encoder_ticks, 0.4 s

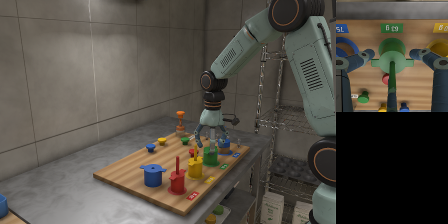R joints 14 8 115 3 47 -81, 382 -97 88, -1 0 -100, 42 91 -1, 71, tips 0 -44 146, 38 22 146, -38 22 146. Torso joints 160. Base. Camera -92 721 477, 62 -74 -26, -76 -64 0
2208,2135,3354,2087,2586,1126,71,0,-44,146,38,22,146,-38,22,146,160,0,0,2048

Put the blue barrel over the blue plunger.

2154,2072,3286,2070,2711,1218,72,0,-43,146,38,22,146,-38,22,146,160,0,0,2048
